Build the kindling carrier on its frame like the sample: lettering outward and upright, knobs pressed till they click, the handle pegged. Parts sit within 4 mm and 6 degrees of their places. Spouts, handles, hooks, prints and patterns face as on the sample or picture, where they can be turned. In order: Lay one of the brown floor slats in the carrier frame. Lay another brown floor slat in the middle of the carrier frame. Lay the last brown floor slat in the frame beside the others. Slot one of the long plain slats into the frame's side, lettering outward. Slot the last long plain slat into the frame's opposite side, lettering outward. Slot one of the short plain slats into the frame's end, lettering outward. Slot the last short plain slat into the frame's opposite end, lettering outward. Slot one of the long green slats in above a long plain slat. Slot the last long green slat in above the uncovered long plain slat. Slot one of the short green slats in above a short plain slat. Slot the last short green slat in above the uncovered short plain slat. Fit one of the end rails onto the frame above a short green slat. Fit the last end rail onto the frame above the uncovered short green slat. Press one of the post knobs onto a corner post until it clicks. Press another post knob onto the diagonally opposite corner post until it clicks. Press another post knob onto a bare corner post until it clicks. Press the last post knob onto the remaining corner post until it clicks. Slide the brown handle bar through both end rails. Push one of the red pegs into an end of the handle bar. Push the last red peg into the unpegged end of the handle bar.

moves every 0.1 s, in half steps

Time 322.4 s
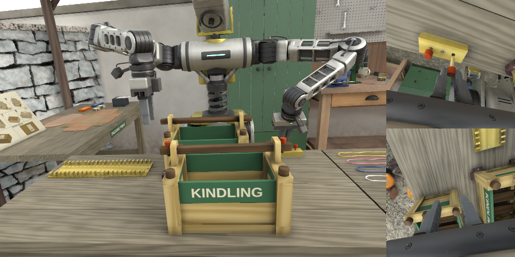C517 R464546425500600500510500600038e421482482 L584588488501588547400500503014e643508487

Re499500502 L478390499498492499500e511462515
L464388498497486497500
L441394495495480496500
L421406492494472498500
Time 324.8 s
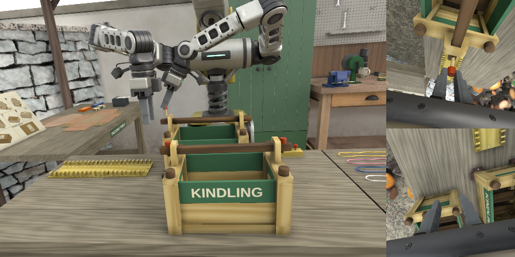C517 R464546425500600500510500600038e421482482 L469546476452588505491500400014e561471462

hold
hold
L499504502
L498508504
L498508504
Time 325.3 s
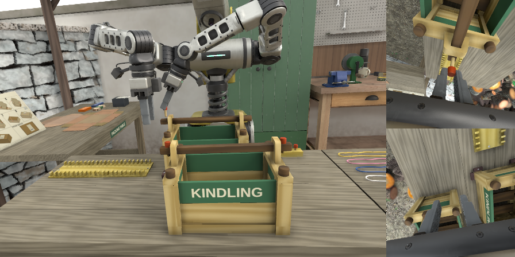C517 R464546425500600500510500600038e421482482 L468547476452588505491500400014e560471462

L500506500
L500508500
L500508500
L500510500
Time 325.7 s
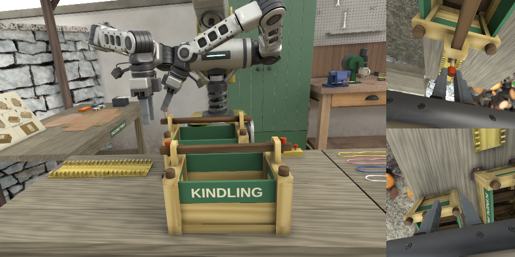C517 R464546425500600500510500600038e421482482 L468549476452588505491500400014e559471462

L500510500
L500508500
hold
L500506500
